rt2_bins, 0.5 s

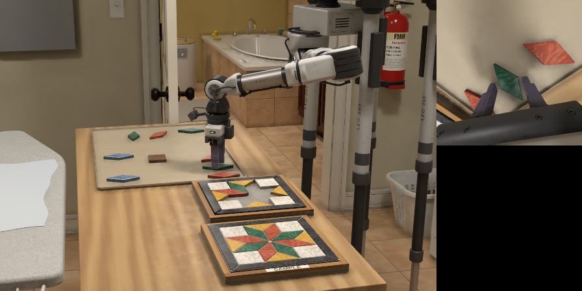R 625 131 25, 0 0 -100, -67 -74 0, 49. Base. Camera 1436 1832 655, -41 -86 -29, -90 43 0

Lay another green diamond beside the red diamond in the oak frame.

0 128 128 126 128 128 128 183 128 128 128
